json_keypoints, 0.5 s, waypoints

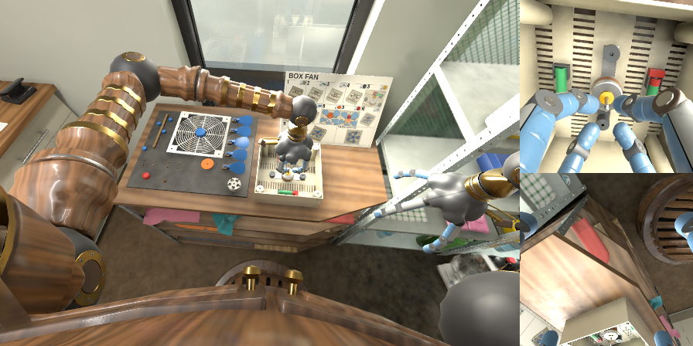R 366 -420 213, 9 15 -99, -25 96 12, 195, tips 0 -110 179, 109 0 179, 0 109 179, -109 0 179. L 553 -68 103, 0 0 -100, 62 78 0, 31, tips 0 25 178, 25 0 179, 0 -25 179, -25 0 179. Base. Head 6 60. Camera 101 3 820, 49 5 -87, 10 -100 0
{"right": {"points": [355.6, -437.6, 330.8, 393.4, -523.3, 199.5, 338.6, -316.6, 225.5], "thumb": [0.0, -109.6, 178.9], "index": [109.4, 0.0, 179.0], "middle": [0.0, 109.5, 179.0], "ring": [-109.4, 0.0, 179.0]}, "left": {"points": [553.5, -67.3, 222.9, 569.1, -47.7, 102.9, 537.7, -87.5, 103.0], "thumb": [0.0, 25.1, 178.3], "index": [25.2, -0.2, 178.6], "middle": [-0.1, -25.2, 178.7], "ring": [-25.0, 0.2, 178.6]}, "base": [0.0, 0.0, 0.000], "head": [0.098, 1.050]}

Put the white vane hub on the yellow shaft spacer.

{"right": {"points": [355.6, -437.6, 330.7, 393.4, -523.5, 199.6, 338.5, -316.8, 225.3], "middle": [0.1, 109.4, 179.0]}, "left": {"points": [538.6, -16.4, 248.6, 564.2, 15.7, 128.5, 512.8, -49.2, 128.8], "thumb": [0.0, 41.7, 178.3], "index": [41.4, -0.2, 178.6], "middle": [-0.1, -41.5, 178.7], "ring": [-41.3, 0.2, 178.6]}, "base": [0.0, -0.2, 0.000], "head": [0.096, 1.050]}
